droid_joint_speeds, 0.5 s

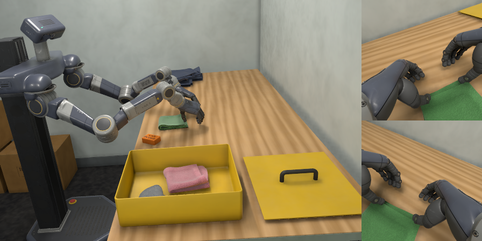R joints 16 73 -53 55 59 -64 26, 696 -47 42, -5 39 -92, 99 14 1, 45, tips 15 17 125, 21 77 126, 4 77 126, -13 78 122, -28 80 109. L joints 11 65 -40 63 38 -72 37, 687 49 41, 2 -39 -92, -100 -4 -1, 46, tips 15 -17 124, 21 -77 126, 4 -78 126, -13 -78 121, -28 -80 109. Torso joints 407. Base. Camera 711 -1530 639, -4 93 -38, 100 1 -8

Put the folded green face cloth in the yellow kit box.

[0.04, 0.13, 0.01, 0.11, 0.00, 0.00, 0.06, 0.52, 0.000, 0.000, 0.000, 0.000, 0.000, 0.000, 0.000, 0.000, 0.000, 0.000, 0.000, 0.000, 0.000, 0.000, 0.000, 0.01, 0.12, 0.04, 0.10, -0.03, -0.05, 0.02, 0.52, 0.000, 0.000, 0.000, 0.000, 0.000, 0.000, 0.000, 0.000, 0.000, 0.000, 0.000, 0.000, 0.000, 0.000, 0.000, -0.001, 0.000, 0.000, 0.000]
